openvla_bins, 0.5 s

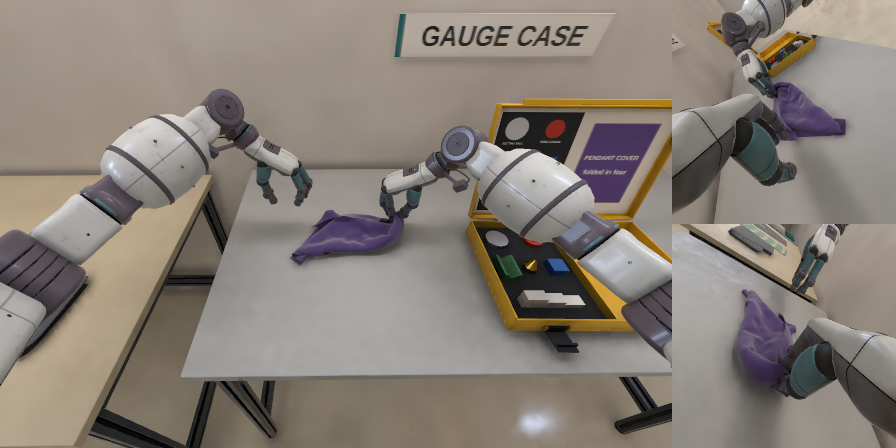R 163 -24 797, -3 71 71, -96 -21 17, 0, tips 21 44 154, 31 60 154, 10 59 153. L -135 -69 765, 2 72 69, -100 0 4, 45, tips 22 -25 153, 30 -90 154, 6 -91 154. Base. Head 0 45. Camera 593, 0 -71 -70

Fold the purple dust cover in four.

128 128 128 128 128 128 0 128 128 128 128 128 128 128 128 128 138 129 131 128 106 107 85 128 123 127 128 131 128 128 128 128 128 128 128 128 128
